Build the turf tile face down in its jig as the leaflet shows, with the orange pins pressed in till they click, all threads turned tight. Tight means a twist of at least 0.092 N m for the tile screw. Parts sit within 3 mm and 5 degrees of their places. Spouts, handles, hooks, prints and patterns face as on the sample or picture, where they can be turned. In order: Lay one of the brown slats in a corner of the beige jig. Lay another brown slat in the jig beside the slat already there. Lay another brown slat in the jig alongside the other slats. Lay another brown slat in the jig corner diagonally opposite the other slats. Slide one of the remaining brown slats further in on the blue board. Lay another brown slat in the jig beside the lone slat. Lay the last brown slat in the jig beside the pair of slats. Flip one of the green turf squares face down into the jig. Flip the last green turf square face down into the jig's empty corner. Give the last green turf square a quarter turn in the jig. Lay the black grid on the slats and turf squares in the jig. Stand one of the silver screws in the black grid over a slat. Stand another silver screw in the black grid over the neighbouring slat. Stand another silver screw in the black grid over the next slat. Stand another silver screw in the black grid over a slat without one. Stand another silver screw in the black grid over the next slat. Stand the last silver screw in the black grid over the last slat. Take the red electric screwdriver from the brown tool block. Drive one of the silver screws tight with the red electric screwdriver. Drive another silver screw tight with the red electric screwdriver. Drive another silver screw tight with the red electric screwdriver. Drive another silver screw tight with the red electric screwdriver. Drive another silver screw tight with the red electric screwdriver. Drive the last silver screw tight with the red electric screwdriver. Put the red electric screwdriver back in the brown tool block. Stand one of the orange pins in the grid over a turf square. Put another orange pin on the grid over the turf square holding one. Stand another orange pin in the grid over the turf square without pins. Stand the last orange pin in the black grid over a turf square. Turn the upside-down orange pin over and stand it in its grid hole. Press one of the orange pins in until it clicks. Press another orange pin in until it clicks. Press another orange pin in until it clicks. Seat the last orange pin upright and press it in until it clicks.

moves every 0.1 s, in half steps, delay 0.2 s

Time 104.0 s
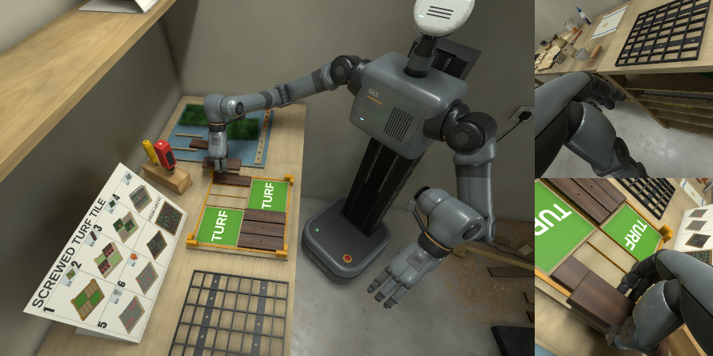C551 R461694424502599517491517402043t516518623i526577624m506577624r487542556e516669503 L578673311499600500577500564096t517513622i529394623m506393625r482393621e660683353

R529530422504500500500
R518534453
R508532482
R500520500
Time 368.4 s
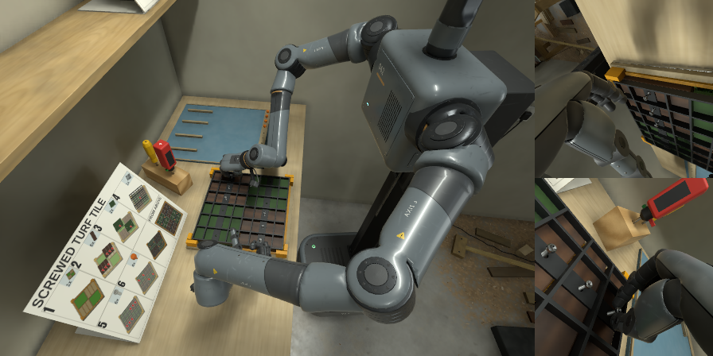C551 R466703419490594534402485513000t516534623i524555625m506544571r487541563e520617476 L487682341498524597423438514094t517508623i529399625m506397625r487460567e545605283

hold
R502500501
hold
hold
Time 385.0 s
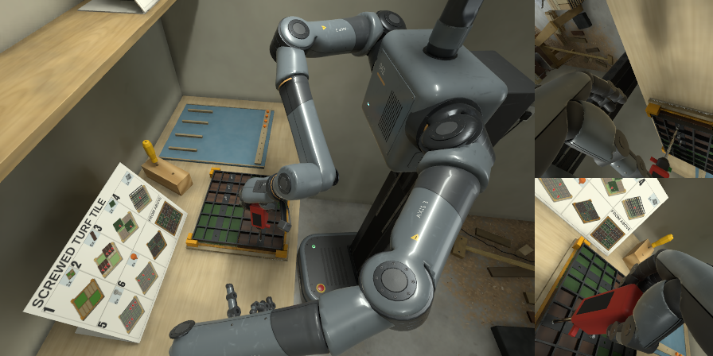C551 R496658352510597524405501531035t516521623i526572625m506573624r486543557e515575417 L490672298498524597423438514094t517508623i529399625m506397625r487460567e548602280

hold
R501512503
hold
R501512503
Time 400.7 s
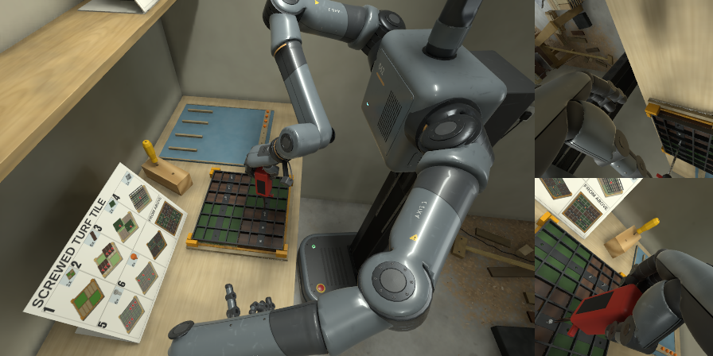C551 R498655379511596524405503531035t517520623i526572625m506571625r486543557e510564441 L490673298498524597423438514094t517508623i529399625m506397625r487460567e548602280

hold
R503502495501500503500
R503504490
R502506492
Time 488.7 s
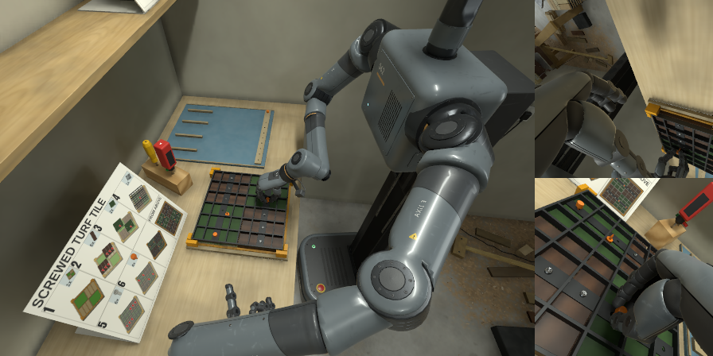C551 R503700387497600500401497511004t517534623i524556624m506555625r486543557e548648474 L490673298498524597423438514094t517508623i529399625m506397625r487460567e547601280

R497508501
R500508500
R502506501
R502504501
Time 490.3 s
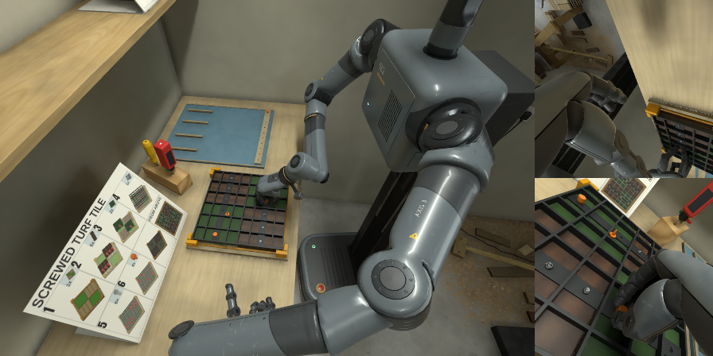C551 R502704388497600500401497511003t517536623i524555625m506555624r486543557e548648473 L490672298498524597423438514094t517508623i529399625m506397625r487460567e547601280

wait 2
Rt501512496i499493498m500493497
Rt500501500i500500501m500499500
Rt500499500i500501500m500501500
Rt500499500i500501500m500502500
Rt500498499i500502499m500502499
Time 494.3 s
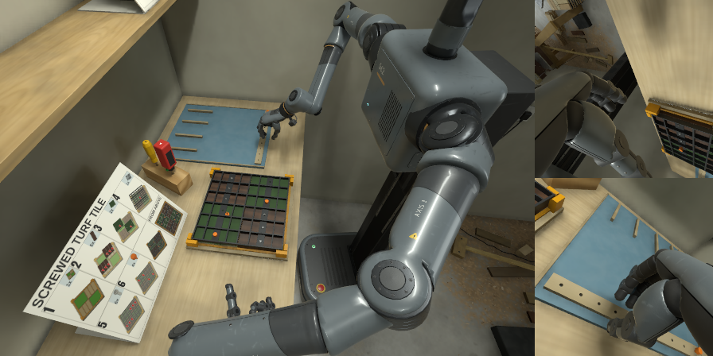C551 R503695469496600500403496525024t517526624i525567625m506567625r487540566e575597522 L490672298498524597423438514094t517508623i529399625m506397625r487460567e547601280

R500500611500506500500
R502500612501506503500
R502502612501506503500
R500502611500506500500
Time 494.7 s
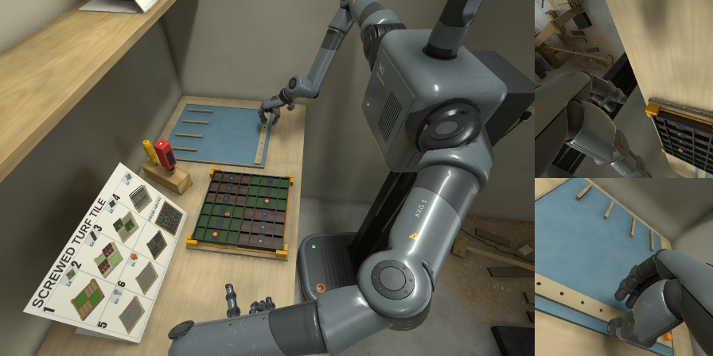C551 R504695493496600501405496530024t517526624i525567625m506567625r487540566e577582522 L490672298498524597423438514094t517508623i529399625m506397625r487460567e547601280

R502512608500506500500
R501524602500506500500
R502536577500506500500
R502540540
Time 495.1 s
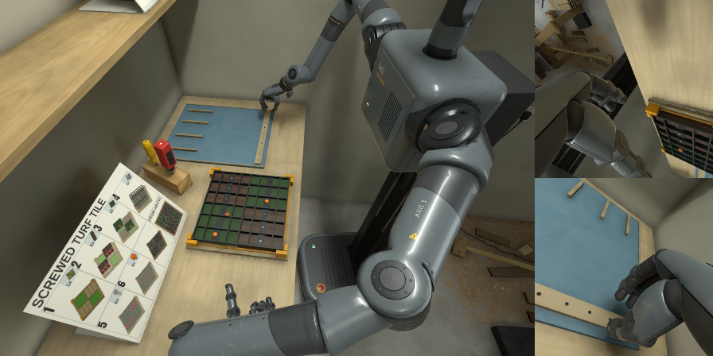C551 R504697517496600501406496534024t517526624i525567625m506567625r487540566e579577521 L490672298498524597423438514094t517508623i529399625m506397625r487460567e547601280

R502530513
R501512503
hold
R501500498
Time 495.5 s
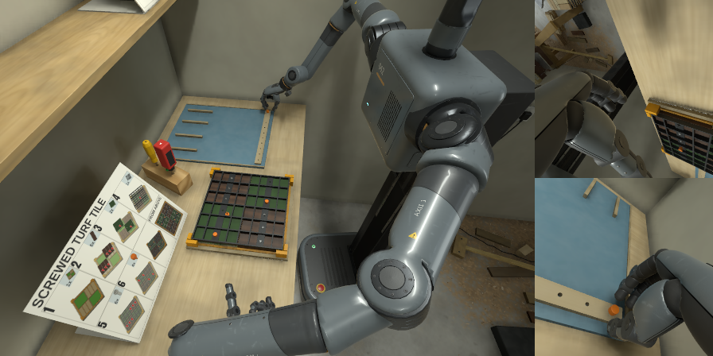C551 R505704528496600501407496537024t517526624i525567625m506567625r487540566e580585523 L490672298498524597423438514094t517508623i529399625m506397625r487460567e547601280

hold
R497504501
R491508504
R488514505
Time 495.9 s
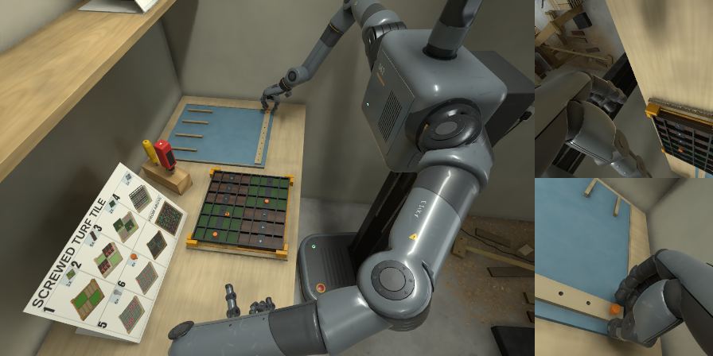C551 R505705528496600502407496537024t517526624i525567625m506567625r487540566e580586523 L490673298498524597423438514094t517508623i529399625m506397625r487460567e547601280

R489518503
R494520503
R497516501
R499510502
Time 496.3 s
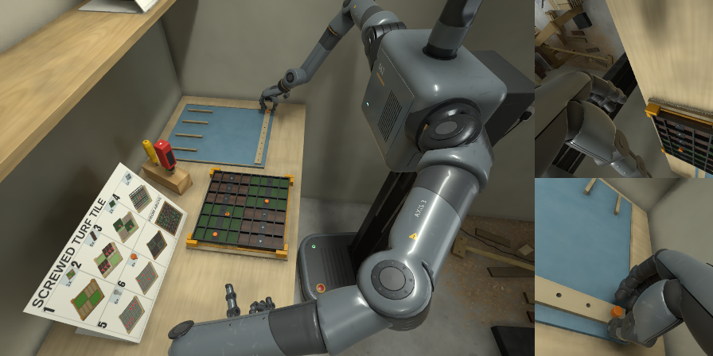C551 R503708529496600502407496536024t517526624i525567625m506567625r487540566e580590523 L490673298498524597423438514094t517508623i529399625m506397625r487460567e547601280

hold
hold
hold
Rt499506500i500495500m500495500
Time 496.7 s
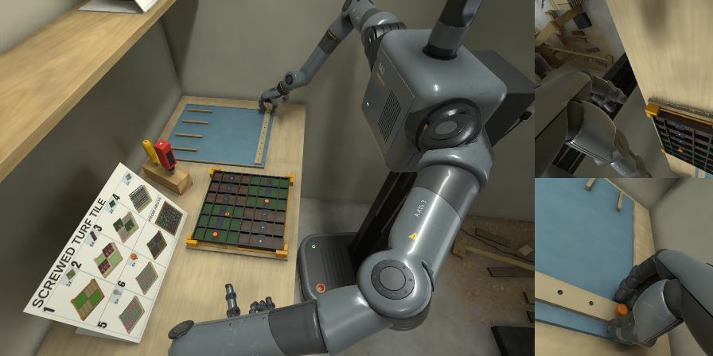C551 R503710529496600502407496536024t517526624i525567625m506567625r487540566e580593523 L490672298498524597423438514094t517508623i529399625m506397625r487460567e547601280

hold
Rt500506500i500495500m500495500
Rt500506500i499495500m500495500
Rt500506500i499495500m500495500
Rt500506500i499494500m500495500
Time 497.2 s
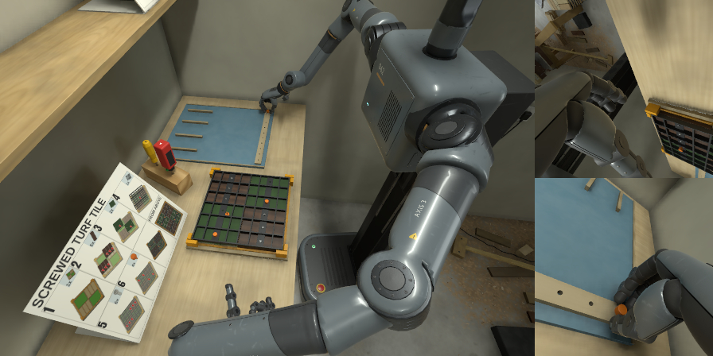C551 R503710529496600502407496536014t517532624i525563625m506563625r487540566e580593523 L490672298498524597423438514094t517508623i529399625m506397625r487460567e547601280

Rt500501500m500495500
Rt501505498i500497499m500498499
Rt501512496i500495498m500497498r500500498
Rt502519493i500494497m500495496r500500497
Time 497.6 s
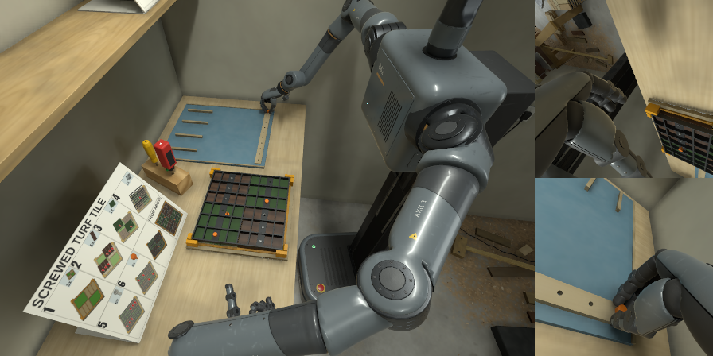C551 R503710529496600502407496536007t516535625i525559625m506558625r487540566e580592523 L490672298498524597423438514094t517508623i529399625m506397625r487460567e547601280

Ri499492497m500494497
Rt502517494i499491497m500493497r500500497
Rr500500497
hold
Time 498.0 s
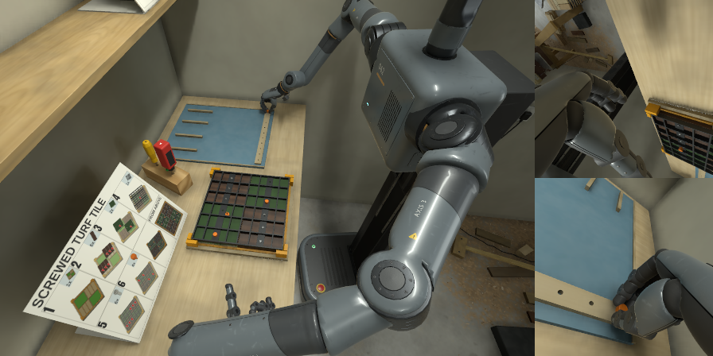C551 R503710529496600502407496536004t516537624i525559625m506558624r487540564e580593523 L490672298498524597423438514094t517508623i529399625m506397625r487460567e547601280

Rr500500497
hold
hold
Rr500501498
hold
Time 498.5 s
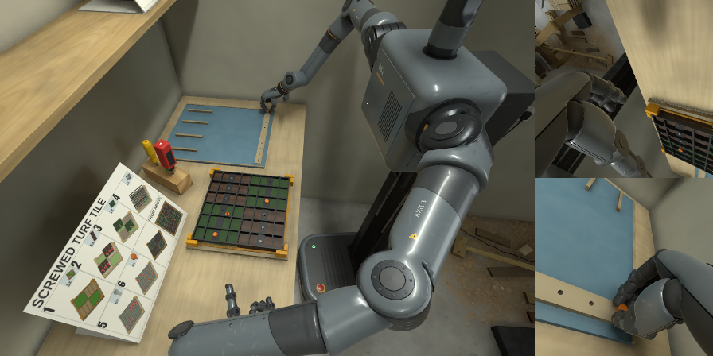C551 R503710529496600502407496536004t516537624i524558625m506558624r487540560e580593523 L490672298498524597423438514094t517508623i529399625m506397625r487460567e547601280

hold
R497490501r500501499
R498480499
R500462493
R500450479
R498446448
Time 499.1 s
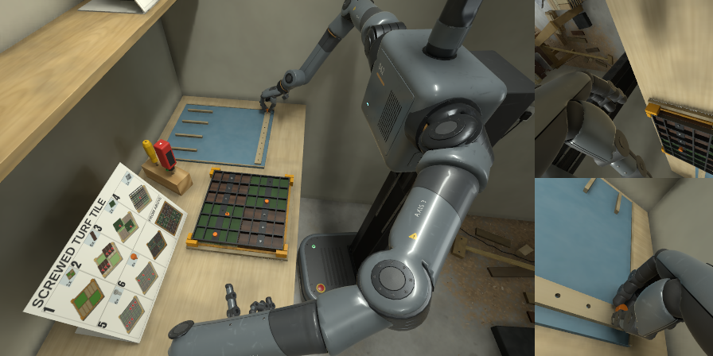C551 R502708529496600502407495536004t516537624i524558625m506558624r487542557e580590523 L490672298498524597423438514094t517508623i529399625m506397625r487460567e547601280

R496454415
R487472398
R480488394
R476496394
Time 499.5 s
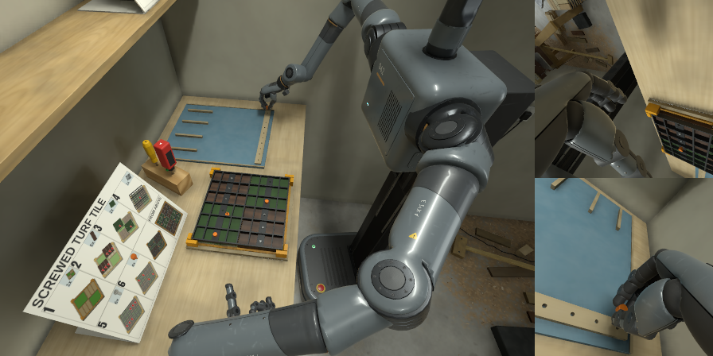C551 R502697519496600502407495537004t516537624i524558625m506558624r487542557e578579522 L490672298498524597423438514094t517508623i529399625m506397625r487460567e547601280

R473500394e480548502
R471502393499500497500
R471500393
R477500392
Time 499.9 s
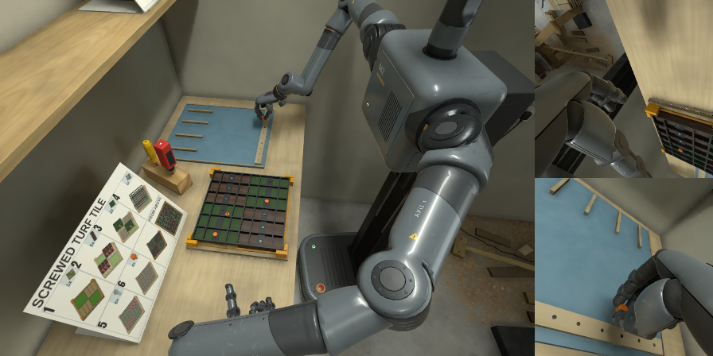C551 R497695498496600502407495537004t516537624i524558625m506558624r487542557e575586522 L490673298498524597423438514094t517508623i529399625m506397625r487460567e547601280

R484500392
R496500391e466574478
R507498391e467570474
R521498392498500499500e470568469
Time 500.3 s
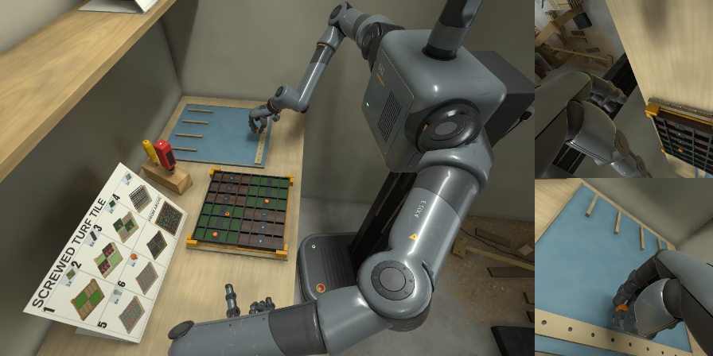C551 R491696472497600502407496536004t516537624i524558625m506558624r487542557e569602520 L490673298498524597423438514094t517508623i529399625m506397625r487460567e547601280

R529500394e473568466
R533500394e473570459
R534500397e472572452
R537500396e473572443
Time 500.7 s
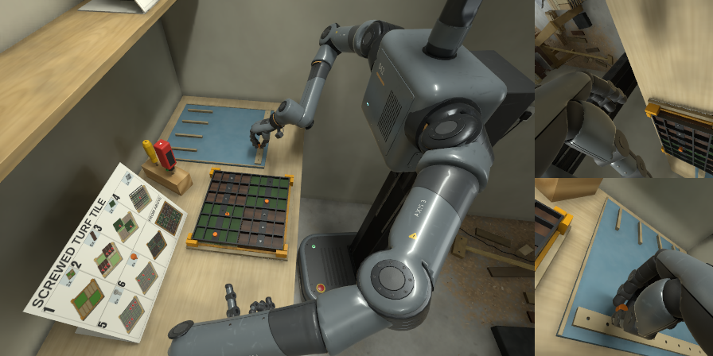C551 R495695448497600501407497536004t516537624i524558625m506558624r487542557e562617513 L490673298498524597423438514094t517508623i529399625m506397625r487460567e547601280

R534502397t503516495r500501499e473568436
R528510408499500497500
R520518421
R512522443
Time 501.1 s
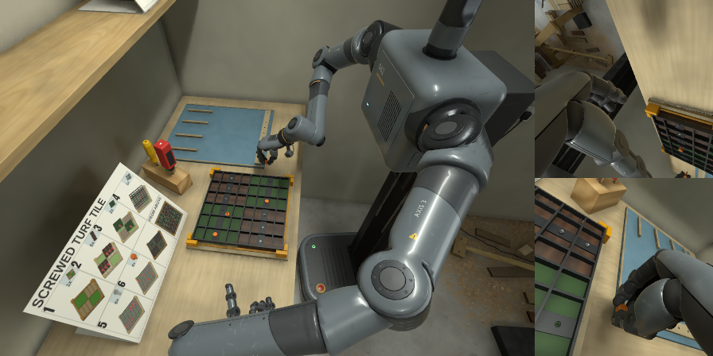C551 R502695426497600501407497536004t516537624i525558625m506558624r487542557e556633501 L490672298498524597423438514094t517508623i529399625m506397625r487460567e547601280

R508522463
R503514483
hold
hold
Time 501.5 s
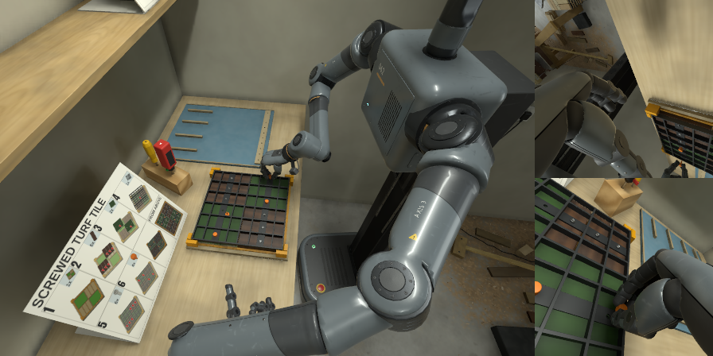C551 R505699412498600501407497536004t517537624i525558625m506558624r486543556e553641490 L490673298498524597423438514094t517508623i529399625m506397625r487460567e547601280

hold
R499504502
R498508503
R497510505
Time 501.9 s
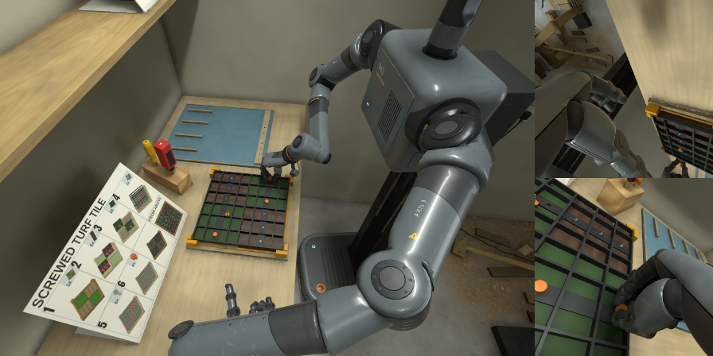C551 R505699412498600501407498536004t517537624i525558625m506558624r486543556e553642490 L490672298498524597423438514094t517508623i529399625m506397625r487460567e547601280

R498510503
R499510502
R500510500
R500508500
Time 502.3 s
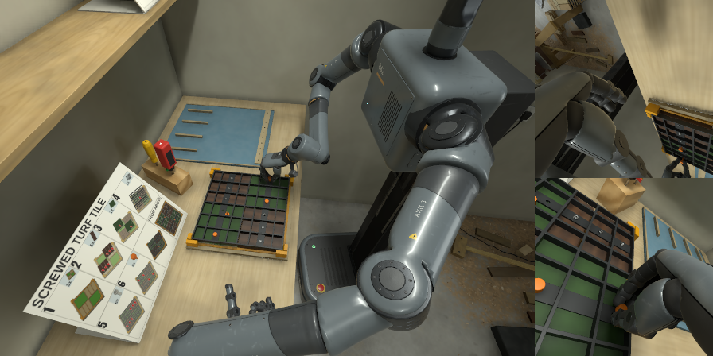C551 R505701413498600501407498536004t517537624i525558625m506558624r486543556e554642490 L490673298498524597423438514094t517508623i529399625m506397625r487460567e547601280

R500506500
hold
hold
R502506501t503519493i499489496m500492497e495496501
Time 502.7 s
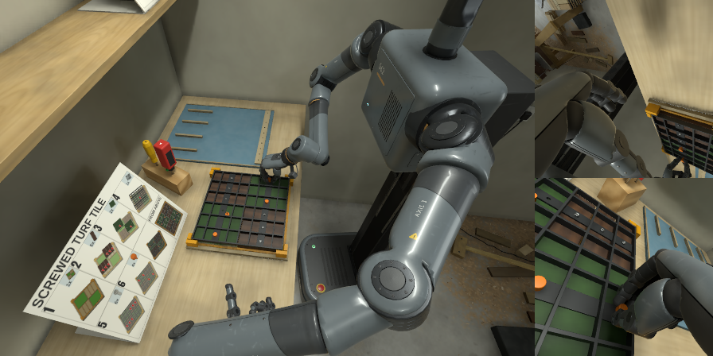C551 R505703413498600501407497536004t517537624i525558625m506557624r486543556e554642490 L490672298498524597423438514094t517508623i529399625m506397625r487460567e547601280

R502508501t504524490i499486494m500489495
R500508500t504525489i499485494
R500510500
R500512500t504525489
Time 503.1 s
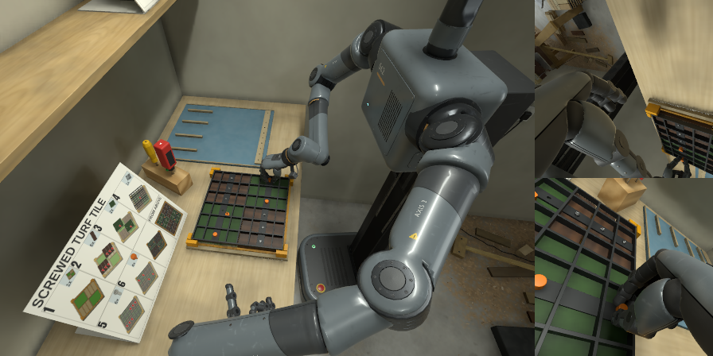C551 R505703413497600501407497536003t517538624i524558625m506557624r486543556e553642490 L490672298498524597423438514094t517508623i529399625m506397625r487460567e547601280

R500510500
hold
hold
R499506502
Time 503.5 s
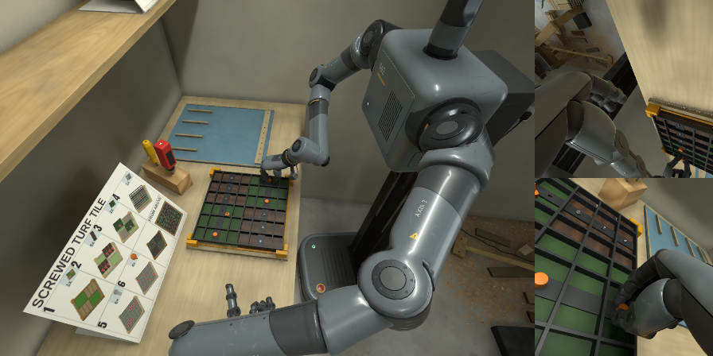C551 R505704412497600501407497536003t517538624i524558625m506557624r486543556e553642490 L490672298498524597423438514094t517508623i529399625m506397625r487460567e547601280

R499504502
hold
hold
Li500499500m500502500
Lt499501500m500515499
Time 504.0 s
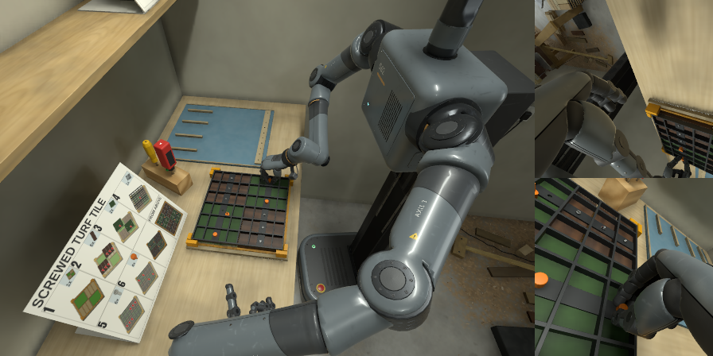C551 R505704413498600501407498536003t517538624i524558625m506557624r486543556e553642490 L490672298498524597423438514094t517508623i529399625m506397625r487460567e547601280

Lt499503500i500498500m500539487
Lt499504499i500497499m500552465
Lt500504499m500542453
hold
hold
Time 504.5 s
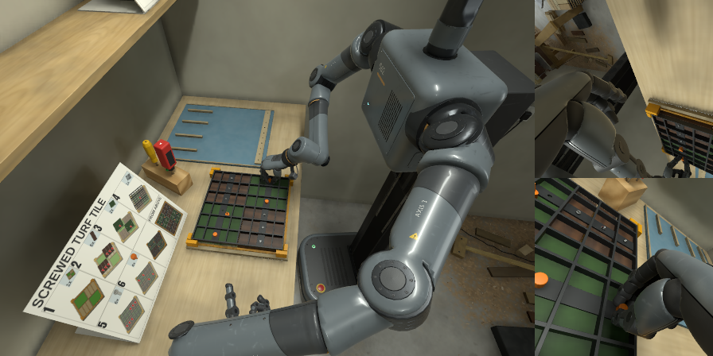C551 R505704413498600501407498536003t517538624i524558625m506557624r486543556e553642490 L490672298498524597423438514077t517510623i529396624m506436612r487460567e547601280

Lm500501495
hold
Rt501513496i499492498m500495498 L497500505498502503500t500495502i499510502
R499502502t499500500i500499500m500499500 L494502515498506508500t500490502i498516502
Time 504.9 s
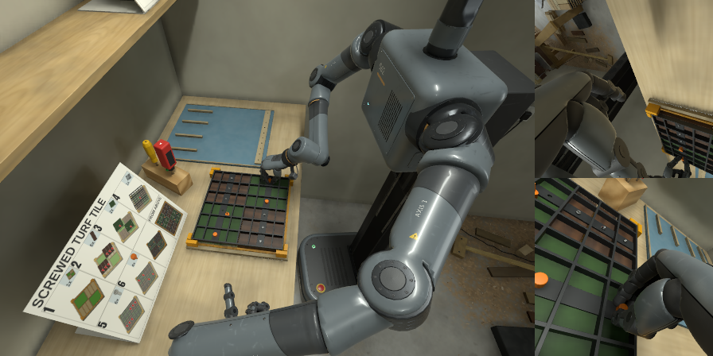C551 R505704413498600501407498536003t517538624i524558625m506557624r486543556e553642490 L490672298498524597423438514071t517513622i529395624m506456576r487460567e547601280

Rt500499500i500501500m500501500 L489504526494512515500t500489501i498515501
Rt500499500i500501500m500502500 L485504538491516523500t500489501i499511500
Rt500499500i500502500m500502500 L484504544489520526500t500489500i499510500
Rt500498499i500503499m500503500 L485506547488520528500t500489500i499511500
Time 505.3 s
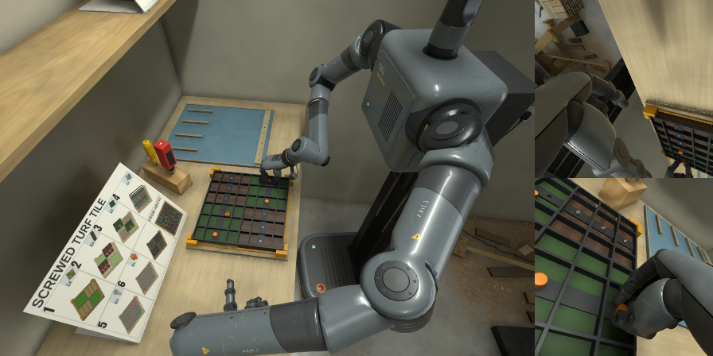C551 R505704413498600501407498536006t517536624i525559625m506557624r486543556e553642490 L489673301502526597428433519055t517504624i528409625m506456575r487460567e548600279

Rt500491499i501509499m500510500r500499504 L485506547488520528500t500490500i499511500
Rt500488499i501510499m500511500r500499505 L484504544488520528500t500490500i499511500
R500496500t500492500i501506500m500507500r500499505 L486504545490522529500t500491500i499513500
R500492500i500501500r500499505 L486506545490520529500t500492500i499513500
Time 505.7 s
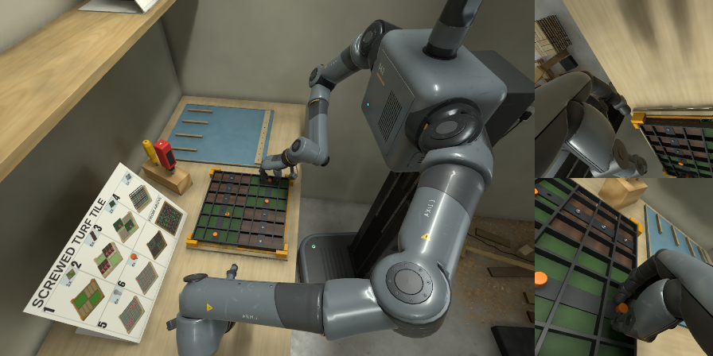C551 R505704413498600501407498536013t517533623i525563624m506562624r486543557e553642490 L486675310510534593447423534036t517491624i526422625m506456575r487460567e550597277

R500484500m500501501r500499505 L485506547488520528500t500492500i499507500
R500474500t500501500r500499504 L485506547488520528500t500491500i500506500
R499458502r500499503 L485504547490520529500t500489500
R500444500m500499500 L486506545491520527500t500497499i500504499e497492501
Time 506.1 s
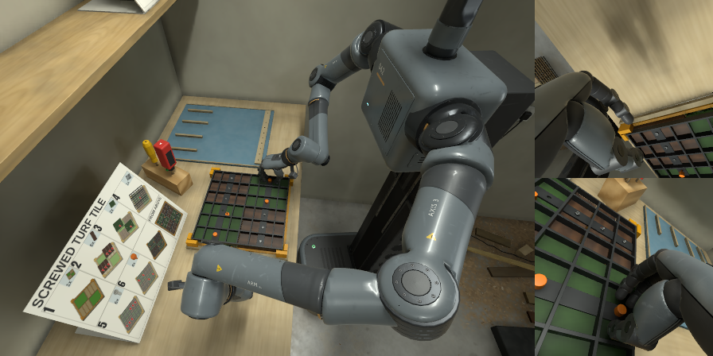C551 R505703413498600501407498536027t517525623i525568624m506569624r487541564e553642490 L483676320516544588471417547019t517482624i525436625m506456575r487460567e551595277

R496444500493502496500 L487506546489520526500t500496499i499506498m500500499r500500499
R486456504483506490500e497484517 L487506546488520528500t500498500i500500499m500500499r500500499
R480472507477510484500e504484521 L486504548490520529500t500496500i500498500m500499500r500500501
R478484506472512481500e510488519 L486504548490520529500t500496500m500500501r500500501
